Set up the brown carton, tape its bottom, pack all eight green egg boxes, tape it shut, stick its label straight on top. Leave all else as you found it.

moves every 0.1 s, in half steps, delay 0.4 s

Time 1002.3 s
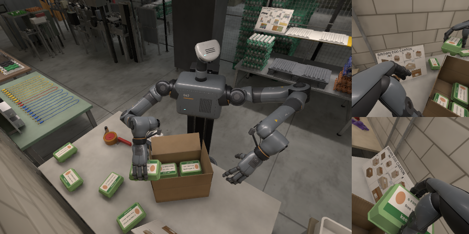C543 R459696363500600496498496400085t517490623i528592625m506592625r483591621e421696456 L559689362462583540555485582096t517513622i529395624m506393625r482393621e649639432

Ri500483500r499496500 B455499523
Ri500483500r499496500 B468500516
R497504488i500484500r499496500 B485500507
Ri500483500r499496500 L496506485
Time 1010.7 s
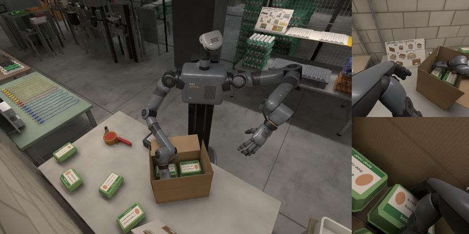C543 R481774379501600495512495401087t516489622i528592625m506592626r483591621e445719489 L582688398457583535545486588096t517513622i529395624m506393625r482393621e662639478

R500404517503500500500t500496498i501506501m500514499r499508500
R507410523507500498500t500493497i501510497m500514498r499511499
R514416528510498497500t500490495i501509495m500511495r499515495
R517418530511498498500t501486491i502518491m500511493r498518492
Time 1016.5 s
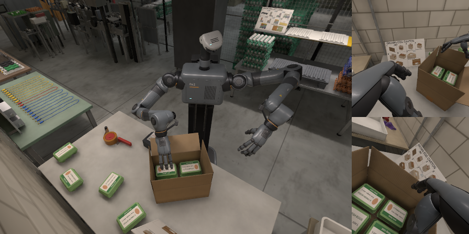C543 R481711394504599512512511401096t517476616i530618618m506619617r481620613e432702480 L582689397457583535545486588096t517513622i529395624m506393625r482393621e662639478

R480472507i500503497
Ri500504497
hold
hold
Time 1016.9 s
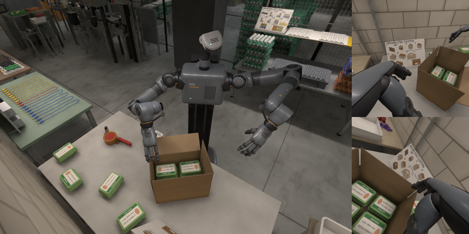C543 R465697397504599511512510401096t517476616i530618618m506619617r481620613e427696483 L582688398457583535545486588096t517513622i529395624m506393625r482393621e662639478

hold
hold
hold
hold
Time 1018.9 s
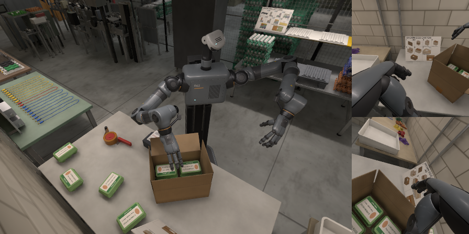C543 R496694381501599511537510408096t517476616i530618618m506619617r481620613e437695458 L612689411450583523521486597096t517513622i529395624m506393625r482393621e668639506

B499500583
B500500584
B500500584
B500500584
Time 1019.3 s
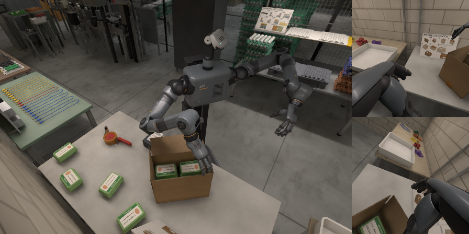C543 R529694375498599511556510418096t517476616i530618618m506619617r481620613e454695436 L635689429446583512499486599096t517513622i529395624m506393625r482393621e669639534

R500500500 B500500582
B500500581
B500500579
B500500575
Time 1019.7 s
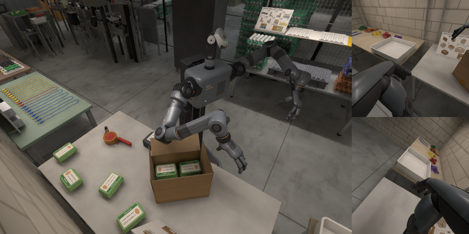C543 R566694376496599510575510435096t517476616i530618618m506619617r481620613e478695417 L655689455445583498475486596096t517513622i529395624m506393625r482393621e662639565

B500500570
B500500565
B500500560
B500500554
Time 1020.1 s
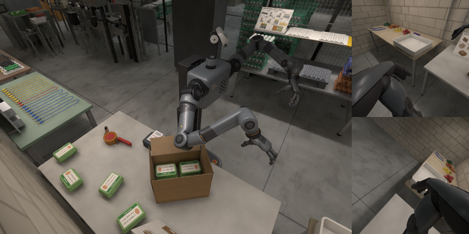C543 R601694386493599509589510455096t517476616i530618618m506619617r481620613e505695405 L668689484447583485452486587096t517513622i529395624m506393625r482393621e648639593

R498500499 B499500547
B499500540
B500500533
R497500498 B500500526
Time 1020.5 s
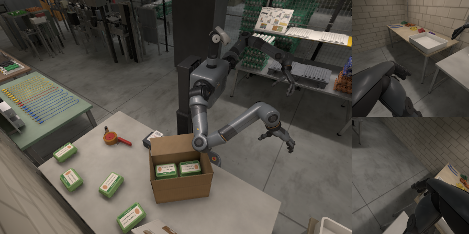C543 R626694400492599507596510473096t517476616i530618618m506619617r481620613e530695400 L673689509451583475437486576096t517513622i529395624m506393625r482393621e632639612

L501500496 B500500517
R497500498 L499500494 B500500509
B498500503
B492500500
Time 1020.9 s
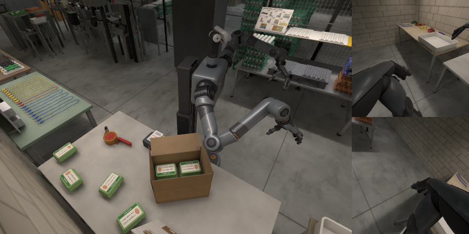C543 R639694410491599506598510484096t517476616i530618618m506619617r481620613e545695399 L673688525454583469428486568096t517513622i529395624m506393625r482393621e620639623

B482500499
B471500499
B462500500
B453500500
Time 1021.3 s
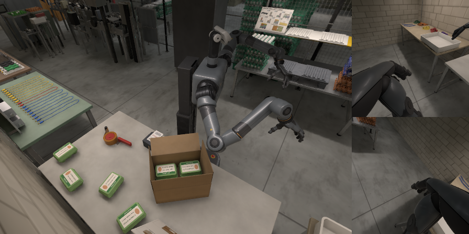C543 R641694412491599506599510486096t517476616i530618618m506619617r481620613e549695399 L673689527455583468427486566096t517513622i529395624m506393625r482393621e616639626

B446500500
B441500500
B437500500
B434500499
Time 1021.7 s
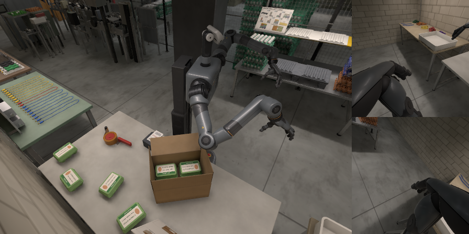C543 R628694417491599506598510486096t517476616i530618618m506619617r481620613e538695404 L660689532455583468427486567096t517513622i529395624m506393625r482393621e606639630

B432500499
B432500499
B434500499
B438500499
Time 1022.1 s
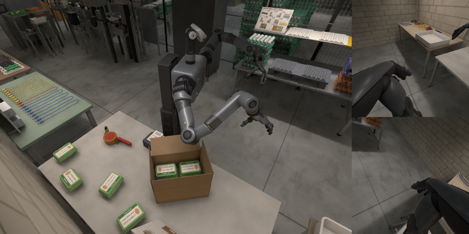C543 R604694428491599506598510486096t517476616i530618618m506619617r481620613e514695414 L636689542455583468427486567096t517513622i529395624m506393625r482393621e583639640

B444500499
B451500499
B458500499
B468500499
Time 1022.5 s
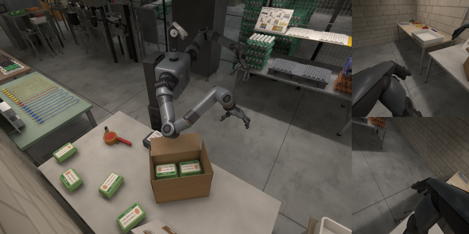C543 R576693439491599506598510486096t517476616i530618618m506619617r481620613e487695425 L609688554455583468427486567096t517513622i529395624m506393625r482393621e556639651

B477500500
B487500500
B496500498
B501500490
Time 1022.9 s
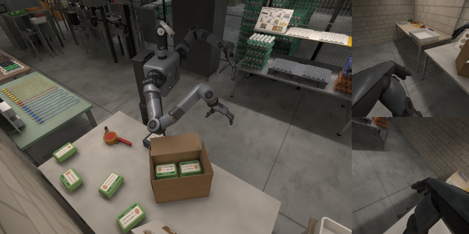C543 R557693447491599506598509485096t517476616i530618618m506619617r481620613e467695434 L590688562455583468427486567096t517513622i529395624m506393625r482393621e536639660

B501500478
B500500465
R494498498 B500500454
R492498497 L494496498 B500500445
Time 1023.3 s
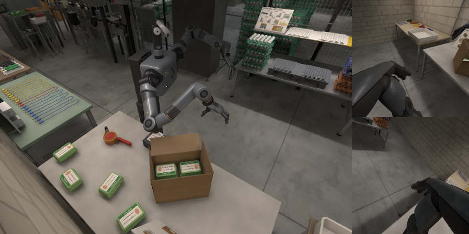C543 R552693448491599506598510485096t517476616i530618618m506619617r481620613e460695436 L586689562455583469428486568096t517513622i529395624m506393625r482393621e531639662

L498498496 B500500437
B500500431
B500500426
R497500500 L498500499 B500500423
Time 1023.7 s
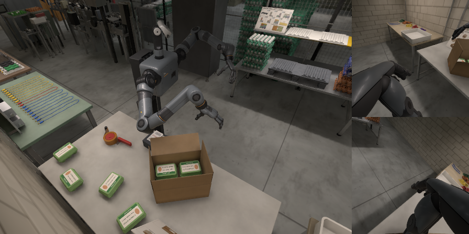C543 R540693438492599507596510474096t517476616i530618618m506619617r481620613e449695436 L586688549451583474435486575096t517513622i529395624m506393625r482393621e540639655

B500500422
B500500422
B500500424
B500500428
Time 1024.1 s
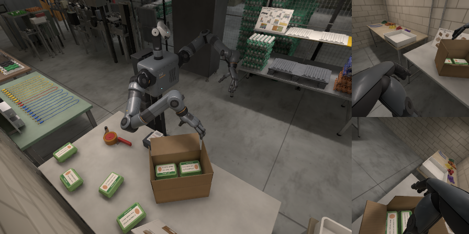C543 R513694423493599509589510455096t517476616i530618618m506619617r481620613e424695440 L581689521447583485453486587096t517513622i529395624m506393625r482393621e557639636

B500500435
B500500443
R502498501 B500500452
B500500462
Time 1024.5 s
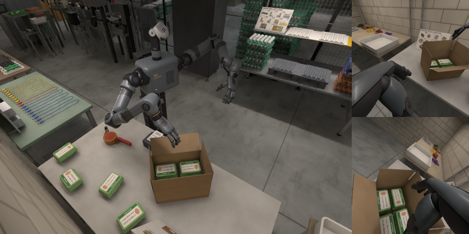C543 R479694413496599510576510436096t517476616i530618618m506619617r481620613e397695451 L568689493445583497474486595096t517513622i529395624m506393625r482393621e572639610

L503500502 B500500474
R504500501 B500500486
L505500504
hold
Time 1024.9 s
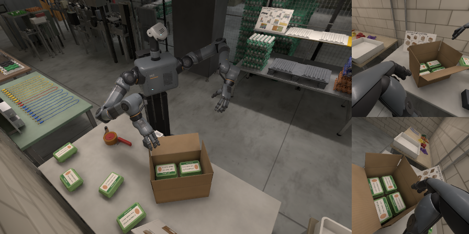C543 R453694411498599511563510423096t517476616i530618618m506619617r481620613e377695465 L554688474445583507491486599096t517513622i529395624m506393625r482393621e580639585

hold
hold
hold
hold
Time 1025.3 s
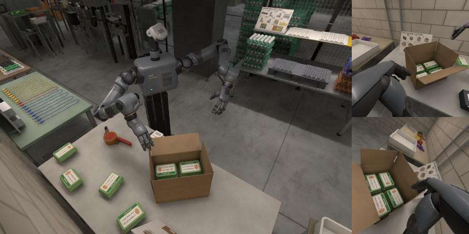C543 R450694412498599511561510422096t517476616i530618618m506619617r481620613e374695467 L553688472445583508494486599096t517513622i529395624m506393625r482393621e581639582

hold
hold
hold
hold
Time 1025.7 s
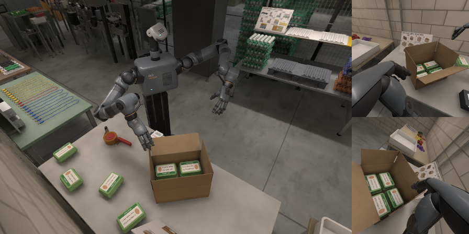C543 R450694412498599511561510422096t517476616i530618618m506619617r481620613e375695466 L553688472445583508493486599096t517513622i529395624m506393625r482393621e580639582

hold
R482506504502508497500t500501500i500502498m500498501r500497502
R461514508504518495500t500495498i501505496m500504498r500503498
R440520507506526492500i501506495m500505497r500504497
R426524504509532492500i501506495
R422528501509536492500t500497497i501505495
R421528498509536492500t500497497
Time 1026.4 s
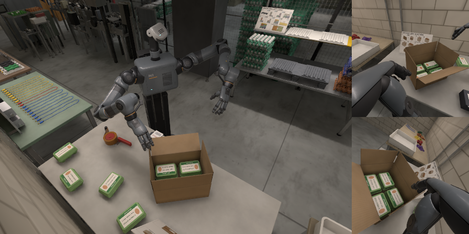C543 R449694412499599511560510420096t517476616i530618618m506619617r481619614e374696467 L553689472445583508493486599096t517513622i529395624m506393625r482393621e580639582

R420528492509534492500i500504496
R420528490510536493500i500500499
R420528490510536493500
R417528490508536493500
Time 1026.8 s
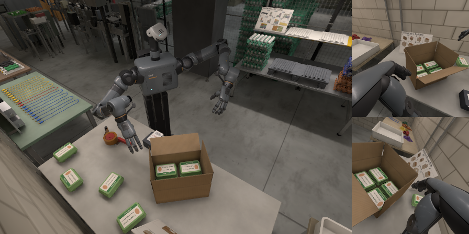C543 R435699413508598516540511409096t517471615i531622616m506624614r480623611e366701478 L553688472445583508493486599096t517513622i529395624m506393625r482393621e580639582

R416528489508536493500
R414526490509536494500
R415526493509536494500
R414528495508536496500
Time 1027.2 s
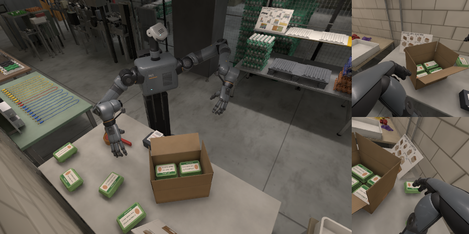C543 R418705411520596519516516403096t517470612i531623613m506624614r480623611e362705488 L553689472445583508493486599096t517513622i529395624m506393625r482393621e580639582

R411528498508536496500
R410528502508536496500
R410528507508536496500
R410526510507536498500
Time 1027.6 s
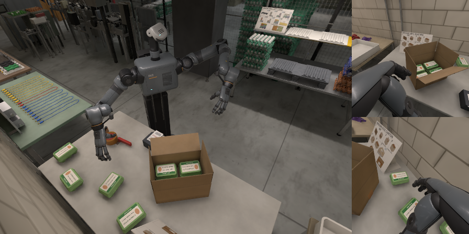C543 R399711408530594519490523403096t517470612i531623613m506624614r480623611e360708496 L553688472445583508493486599096t517513622i529395624m506393625r482393621e580639582

R409526514507536498500
R407526517507536498500
R406528522507536498500
R407528527508538499500
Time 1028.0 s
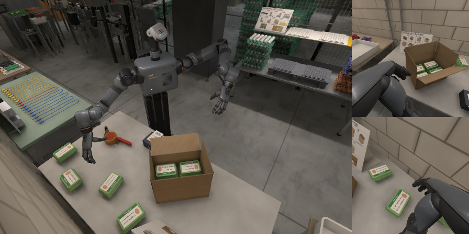C543 R380717408538591515465529411096t517470612i531623613m506624614r480623611e359710502 L553688472445583508493486599096t517513622i529395624m506393625r482393621e580639582

R407526533507538500500
R407526537507536500500
R409526541507536500500
R409528544507538500500
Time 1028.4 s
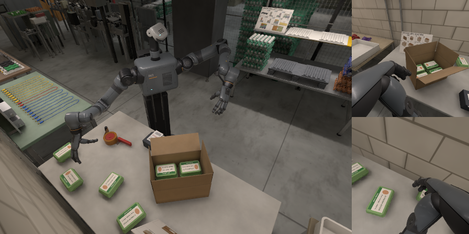C543 R360723411544590508443535426096t517470612i531623613m506624614r480623611e358711508 L553689472445583508493486599096t517513622i529395624m506393625r482393621e580639582

R409528547506538502500
R413526549506536502500e492494527
R416526552508536503500
R418526556506536505500
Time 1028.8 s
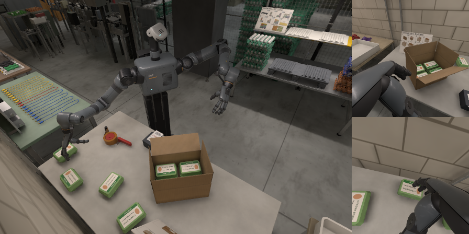C543 R339729419545589501425539447096t517470612i531623613m506624614r480623611e357711513 L553688472445583508493486599096t517513622i529395624m506393625r482393621e580639582

R419528557506538505500
R425528556506538505500
R431528555506538505500
R433526555506536505500
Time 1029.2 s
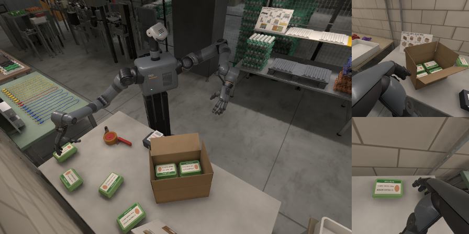C543 R320735429544590492413540472096t517470612i531623613m506624614r480623611e356710518 L553688472445583508493486599096t517513622i529395624m506393625r482393621e580639582

R439526551505536506500
R445526549505536506500
R453528545507538508500e498498509
R461528538506538509500
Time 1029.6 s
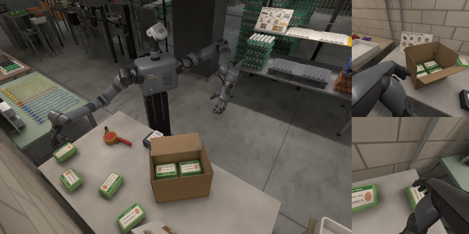C543 R303741441538591485408538500096t517470612i531623613m506624614r480623611e356711522 L553688472445583508493486599096t517513622i529395624m506393625r482393621e580639582

R469526531506536509500
R479526524507534508500
R489522514507530508500
R496518505504522508500
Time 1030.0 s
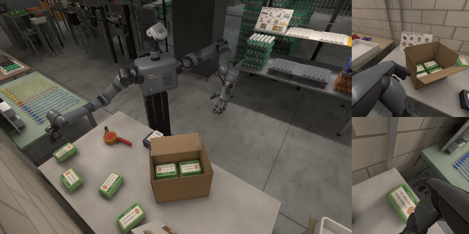C543 R290747451529594480410534527096t517470612i531623613m506624614r480623611e356710524 L553689472445583508493486599096t517513622i529395624m506393625r482393621e580639582

R499510502502510504500
hold
R500498500500500500500
hold
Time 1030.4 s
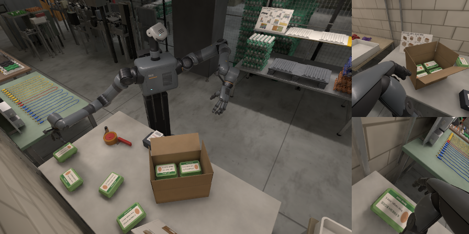C543 R284752456517596478418527550096t517470612i531623613m506624614r480623611e357712522 L553688472445583508493486599096t517513622i529395624m506393625r482393621e580639582

hold
hold
hold
hold
hold
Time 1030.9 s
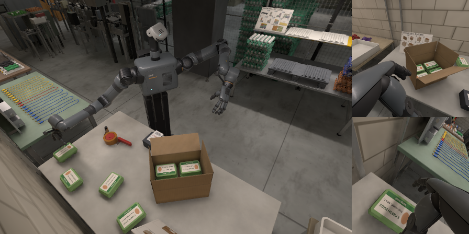C543 R284753456515596478420525555096t517470612i531623613m506624614r480623611e357712521 L553688472445583508493486599096t517513622i529395624m506393625r482393621e580639582

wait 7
R494544495500502500500
R487584490500504500500
R489588492
R495572496
R500564500
R502558501
R502536501
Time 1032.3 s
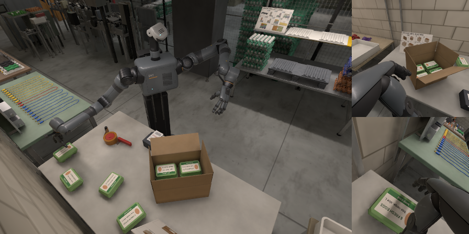C543 R283762456515596478421525556096t517470612i531623613m506624614r480623611e358713519 L553688473445583508493486599096t517513622i529395624m506393625r482393621e580639582

R500512500
hold
Rt500501502i499495503m500496502r500497502
Rt500509504i499490506m500491506r501492506
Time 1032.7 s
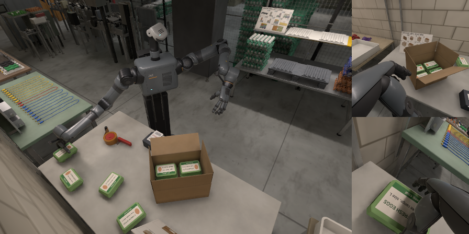C543 R282777455515596478421525556096t517470612i531623613m506624614r480623611e360715515 L553688472445583508493486599096t517513622i529395624m506393625r482393621e580639582

Rt500512506i499487508m500487508r501488508
Rt500511505i499489507m500488507r501488508
Rt500506503i499490506m500488505r501488505
Ri499489504m500488503r501488503
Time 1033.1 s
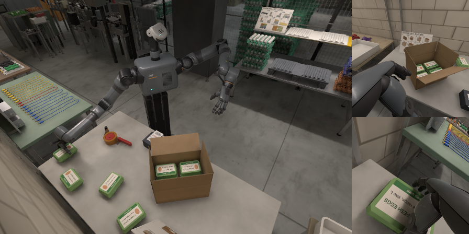C543 R282778455514596478421525556096t517470613i531622614m506623615r480623611e361715515 L553688472445583508493486599096t517513622i529395624m506393625r482393621e580639582

Rt500501500i499488502m500490501r501489501
Rt500503501i500501500m500489500r501488500
Rt500507503m500488500r501489500
Rt500510503m500495500r500495500
